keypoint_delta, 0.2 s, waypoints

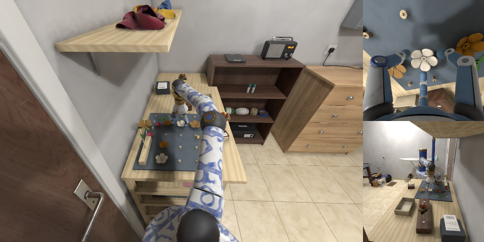R -1 612 710, 5 100 -1, -59 4 81, 63, tips 0 -39 147, 34 20 146, -34 20 147. Base. Camera 1504, 0 65 76, 100 0 0

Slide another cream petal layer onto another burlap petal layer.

R500503500502501497497501504t500500500i500500500m500500500 B500500500
